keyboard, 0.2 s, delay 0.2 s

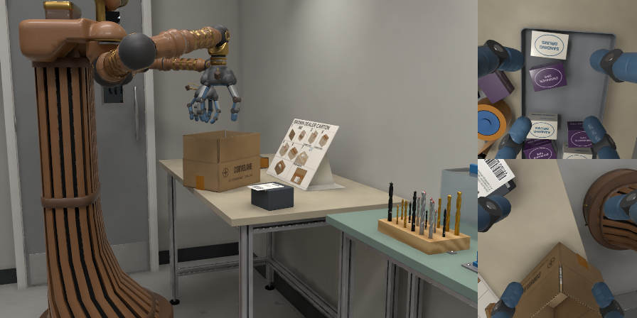R -73 138 1855, 0 100 0, -71 0 70, 132, tips 0 -76 179, 75 0 179, 0 76 179, -75 0 179. L -195 217 2689, -19 98 -9, -91 -14 38, 98, tips 0 58 179, 59 0 179, 0 -59 179, -59 0 179. Base. Camera 467, 0 16 99, 100 0 0

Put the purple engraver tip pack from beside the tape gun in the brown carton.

L> d18 f29 s35 k1 q6 j1
